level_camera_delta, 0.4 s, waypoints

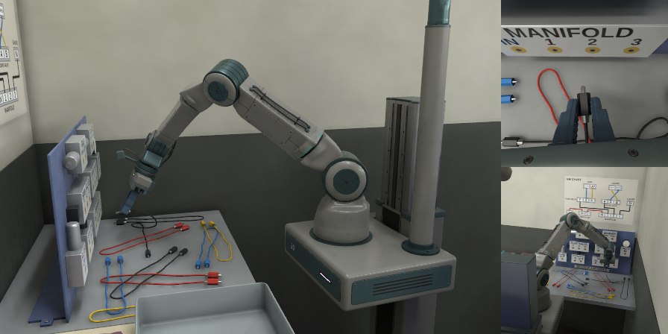R -387 451 1358, -48 86 -17, -33 1 94, 14. Base. Camera 555, 0 23 97, 100 1 0

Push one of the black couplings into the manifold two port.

R478506502500512500486 B500500500
